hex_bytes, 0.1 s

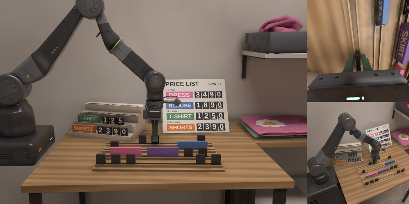R 3 383 1149, 0 100 0, -3 0 -100, 24. Base. Camera 1225, 0 20 98, 100 1 0

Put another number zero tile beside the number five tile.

800800800800800800FE5800800800
